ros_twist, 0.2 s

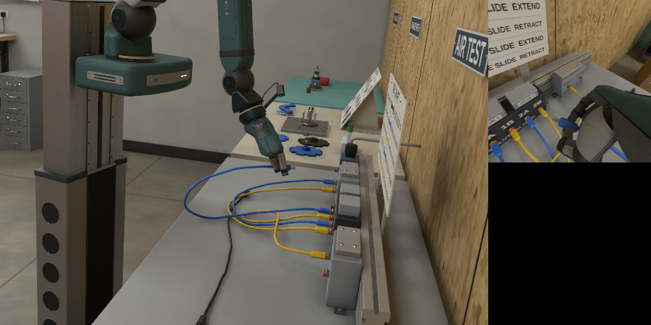R 528 -36 183, 25 47 -84, 58 -77 -26, 0, tips 18 36 106, 18 58 108, 5 41 64. Base. Camera 978 -1271 582, -39 88 -28, 90 43 9

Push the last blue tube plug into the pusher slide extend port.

twist: {linear: {x: 0.091, y: -0.208, z: -0.074}, angular: {x: 0.06, y: 0.09, z: -0.42}}
gripper: {position: 0.000}
thumb: {thumb_x: 0.000, thumb_y: 0.000, thumb_z: 0.000}
index: {index_x: 0.000, index_y: 0.000, index_z: 0.000}
middle: {middle_x: 0.000, middle_y: 0.000, middle_z: 0.000}
cmd_vel: {linear: {x: 0.000, y: 0.000}, angular: {z: 0.00}}
